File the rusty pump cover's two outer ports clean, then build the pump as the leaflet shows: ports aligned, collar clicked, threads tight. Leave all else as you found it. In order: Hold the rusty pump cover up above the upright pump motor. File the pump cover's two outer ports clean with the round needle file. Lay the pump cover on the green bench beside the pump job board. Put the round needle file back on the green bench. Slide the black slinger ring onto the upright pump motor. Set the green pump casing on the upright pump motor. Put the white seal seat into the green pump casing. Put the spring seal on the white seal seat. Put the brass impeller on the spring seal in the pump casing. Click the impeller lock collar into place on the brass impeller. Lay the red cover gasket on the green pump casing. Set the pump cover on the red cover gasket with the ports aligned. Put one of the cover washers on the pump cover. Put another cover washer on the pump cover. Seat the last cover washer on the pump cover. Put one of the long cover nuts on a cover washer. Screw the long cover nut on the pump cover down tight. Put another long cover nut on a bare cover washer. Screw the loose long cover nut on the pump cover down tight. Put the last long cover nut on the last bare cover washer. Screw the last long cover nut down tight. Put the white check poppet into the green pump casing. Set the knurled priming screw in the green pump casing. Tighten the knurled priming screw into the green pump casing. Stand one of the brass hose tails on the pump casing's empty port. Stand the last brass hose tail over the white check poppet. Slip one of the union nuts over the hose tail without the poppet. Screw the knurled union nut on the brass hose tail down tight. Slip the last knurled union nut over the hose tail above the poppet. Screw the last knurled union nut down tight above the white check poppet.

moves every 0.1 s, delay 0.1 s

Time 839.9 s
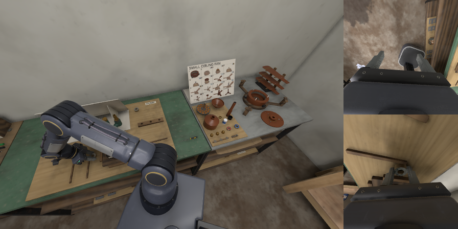C551 R381694325527594520441500580036e418581314 L364620165501600501498499600092e431538198 E424552

hold
hold
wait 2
R501488500
R502475501500499500500
R506463503500497500500
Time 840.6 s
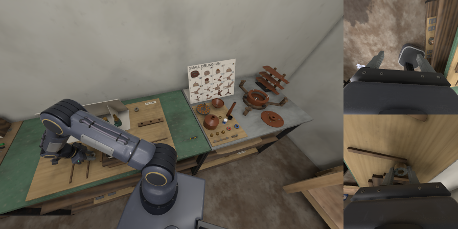C551 R381688325527594520440500580036e420577314 L364620165501600501498499600092e431538198 E424552

R510456506499495500500
R511451508499494500500
R512450509499493500500
R512450509500493500500
R512450508500493500500
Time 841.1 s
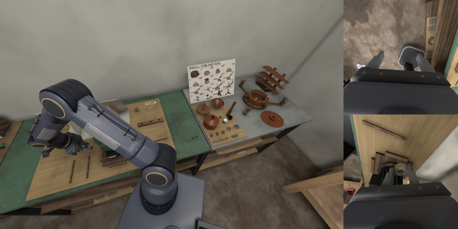C551 R386664329524595522431500573036e434559316 L364620165501600501498499600092e431538198 E424552

R512449508499493500500
R513449509499492500500
R517453512500491500500
R522458516500489501500
R530469523499482501500
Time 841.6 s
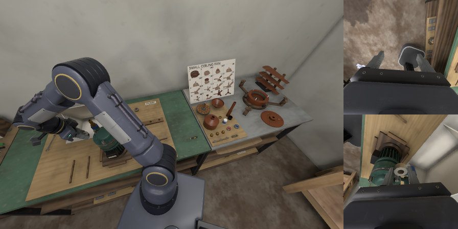C551 R394639335519595525420500560036e452546319 L364620165501600501498499600092e431538198 E424552

R536480528500475500500
R539488530500474500500
R540491530501474500500
R540493529502475500500
R536494526502477499500
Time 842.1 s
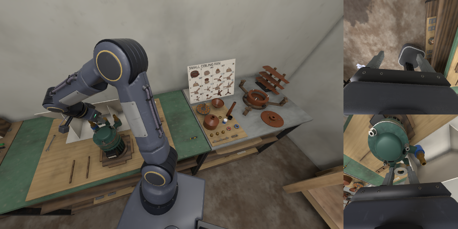C551 R416632352504595532401499514036e479538321 L364620165501600501498499600092e430539198 E424552

R528495521502482499500
R520496515502487500500
R511497508501493500500
hold
hold
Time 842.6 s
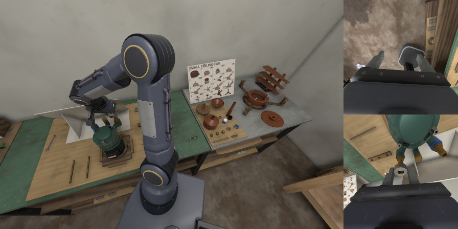C551 R423631358499594534400500497036e489536320 L364620165501600501498499600092e430539198 E424552

R501500499
R501500500
R501504504
R501509507
R501511506
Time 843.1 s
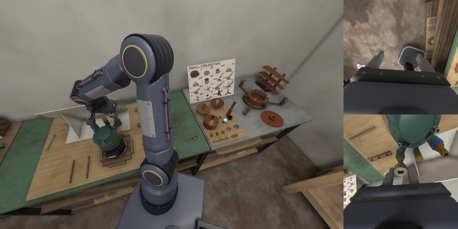C551 R423633359499594534400500498036e487536321 L364620165501600501498499600092e430539198 E424552

R501510502
R501509500
R501508500
R501506500
R501504499
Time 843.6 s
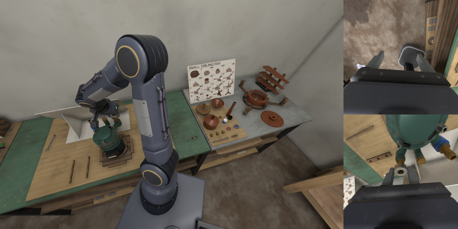C551 R423638360499594534400500498036e485537322 L364620165501600501498499600092e431539198 E424552

R501502499
hold
hold
R501506499
R502512499
